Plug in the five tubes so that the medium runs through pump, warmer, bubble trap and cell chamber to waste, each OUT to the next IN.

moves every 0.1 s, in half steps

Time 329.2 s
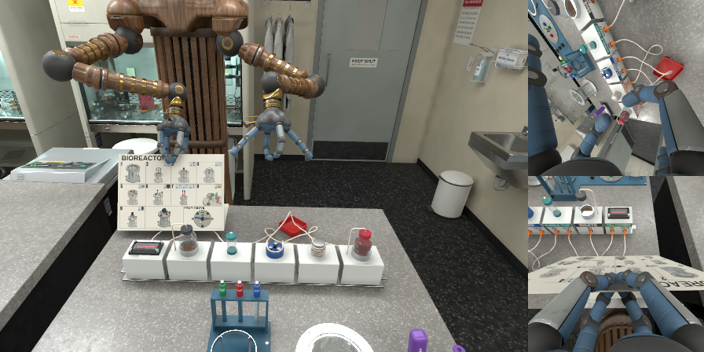C528 R412637535498579438431544557003t500491678i511501679m499513678r487502677e318551551 L512620507504582443467555577036t500528663i646500657m500473663r355500658e562582636

R498528504
R498512502
hold
R496498502m509485491r512492493
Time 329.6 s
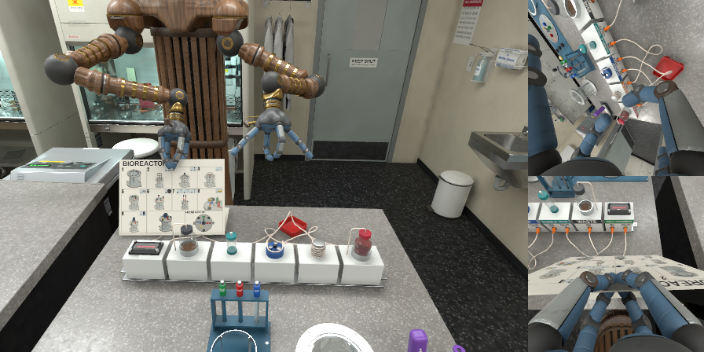C528 R412641535499579438431544557003t500491678i511501679m499513678r487502677e318553551 L512620507504582443467555577036t500528663i646500657m500473663r355500658e562582636

hold
hold
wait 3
R496498500
Rt500518488m510485491r511492494
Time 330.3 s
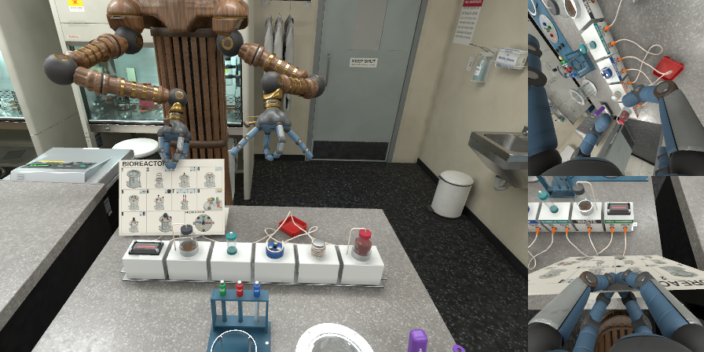C528 R412641535499579438431544557003t500491678i511501679m499513678r487502677e318553551 L512620507504582443467555577036t500528663i646500657m500473663r355500658e562582636

R498498502
hold
R498498502500500500500t500509494i489500493m504492495r505496497
Rt500499500i499500500m500499500r501500500
Ri501500500m500501500r499500500
Rt500499500i501500500m500502500r498500500
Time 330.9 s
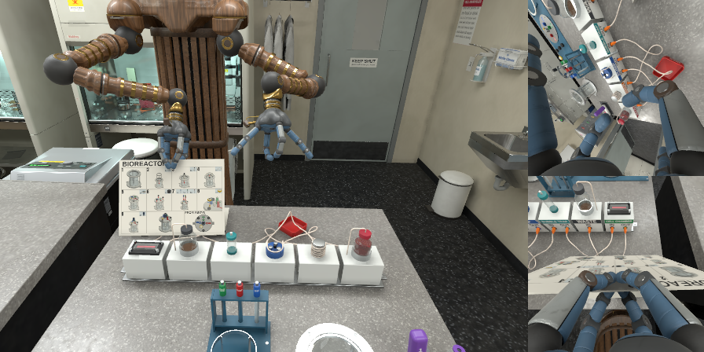C528 R412641535499579438431544557007t500488679i513501680m498515679r486503678e318553551 L512620507504582443467555577036t500528663i646500657m500473663r355500658e562582636

Rt500499499i502500499m501502499r498499499
Rt500498499i502500499m501502499r498499499
Rt500491499i509500499m501509500r490498500
Rt500485500i514500500m502517500r482498501
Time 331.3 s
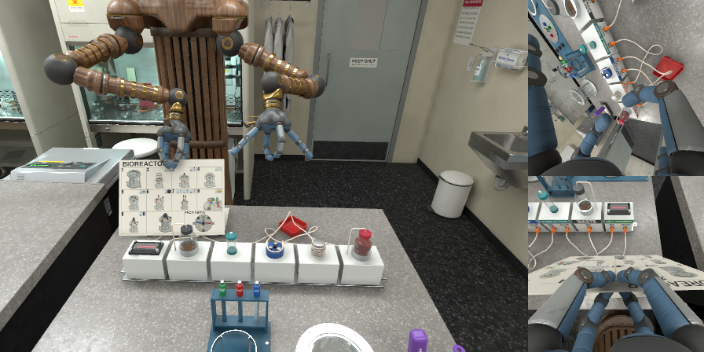C528 R412641535499579438431544557018t500483678i517501678m499520678r480501677e318553551 L512620507504582443467555577036t500528663i646500657m500473663r355500658e562582636

Rt500483501i517500501m501518501r481498502
Rt500488501m501511501r489499501
Rm500503501r497500501
Ri503499500r502500500
Rr502500500
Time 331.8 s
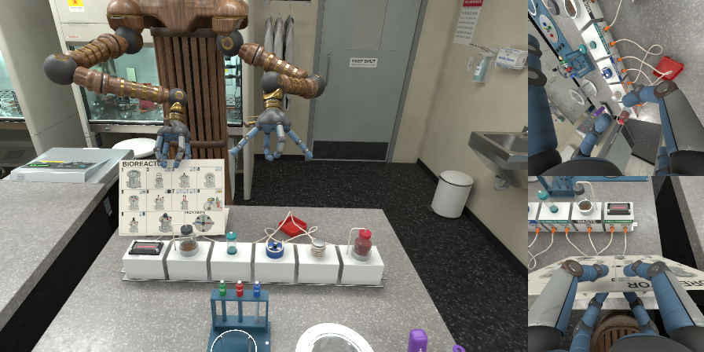C528 R412641535499579438431544557045t500468679i532500679m500533679r467500679e318553551 L512620507504582443467555577036t500528663i646500657m500473663r355500658e562582636

hold
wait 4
R498492506
R499480514502500500500
R499462522506500500500
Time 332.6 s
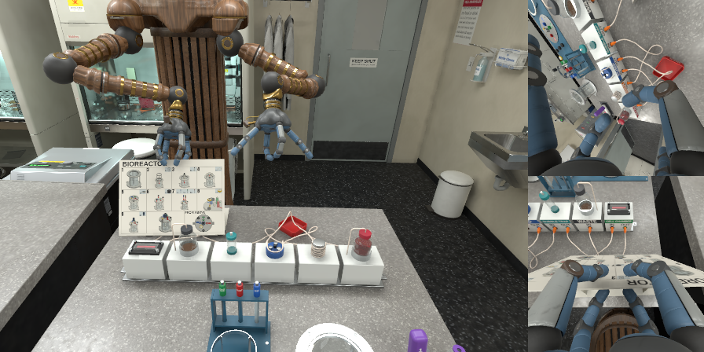C528 R412638537499580439431543558045t500468679i532500679m500533679r468500679e318552551 L512620507504582443467555577036t500528663i646500657m500473663r355500658e562582636

R498448528512500499500
R498442532514500499500
R500442532512500499500
R500450528510500501500
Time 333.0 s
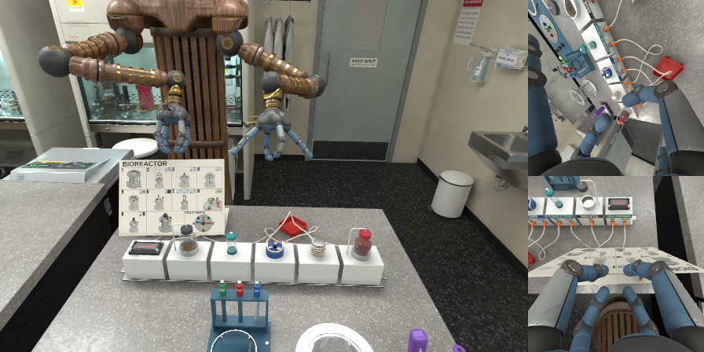C528 R412626544499585447431538561045t500468679i532500679m500533679r468500679e315546551 L512620507504582443467555577036t500528663i646500657m500473663r355500658e562582636

R499458522508500501500
R499472516506500500500
R497488508
hold
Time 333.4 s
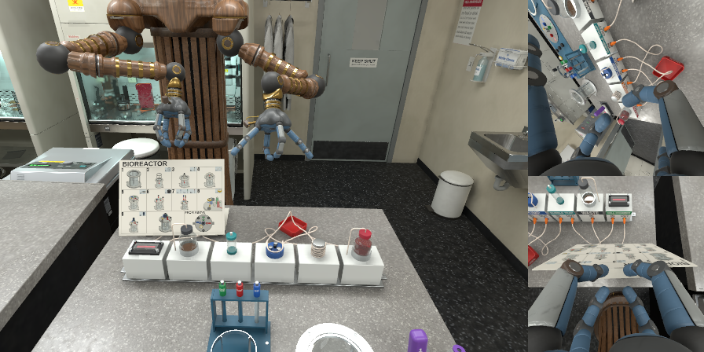C528 R412622546499587450430535563045t500468679i532500679m500533679r468500679e315543551 L512620507504582443467555577036t500528663i646500657m500473663r355500658e562582636

hold
hold
hold
hold
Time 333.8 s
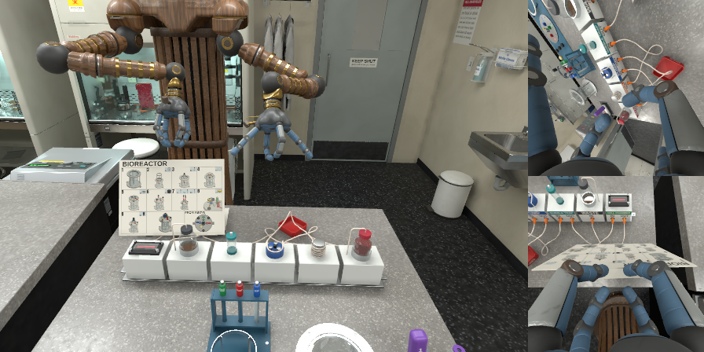C528 R412622546499587450430535563045t500468679i532500679m500533679r468500679e315543551 L512620507504582443467555577036t500528663i646500657m500473663r355500658e562582636

hold
hold
hold
hold
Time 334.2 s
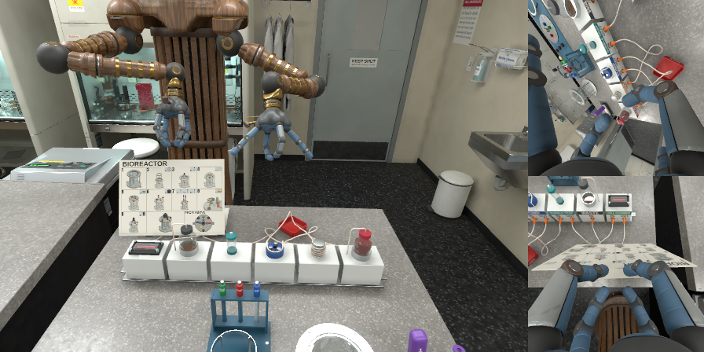C528 R412622546499587450430535563045t500468679i532500679m500533679r468500679e315543551 L512620507504582443467555577036t500528663i646500657m500473663r355500658e562582636

done
